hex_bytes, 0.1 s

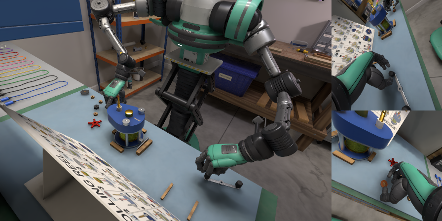R -163 488 614, 9 99 -7, -57 0 -82, 18, tips 17 23 106, 17 70 108, 7 43 74, -10 41 65, -21 39 59. L 202 456 313, -2 100 -2, 97 2 -25, 32, tips 15 -23 124, 24 -70 125, 6 -70 125, -10 -40 66, -21 -39 60. Base. Camera 525, 8 60 79, 99 -12 0

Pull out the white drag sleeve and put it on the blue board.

80F8067B7800800800CE0800800800800800800800800800800800800800800800800800800800800800AAD800800800800800800800800800800800800800800800800800800
